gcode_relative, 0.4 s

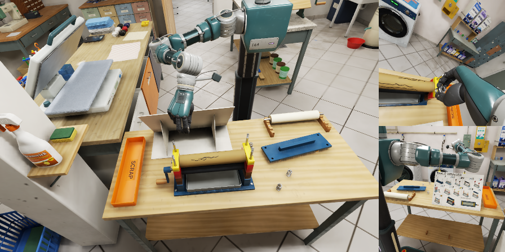R 597 -354 1125, 5 -2 -100, 94 -33 6, 10, tips 16 35 125, 24 60 125, 6 59 126, -10 42 57, -22 42 51. Base. Camera 1090 -277 1630, -70 -10 -71, -4 99 -10

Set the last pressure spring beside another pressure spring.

G91 G1 X-41.7 Y100.1 Z-0.2 A-0.1 B0.2 C11.2 S0.0
M100 (thumb) 0.6 1.9 -1.4
M100 (index) 0.1 -0.3 -0.1
M100 (ring) 0.3 1.0 -1.1
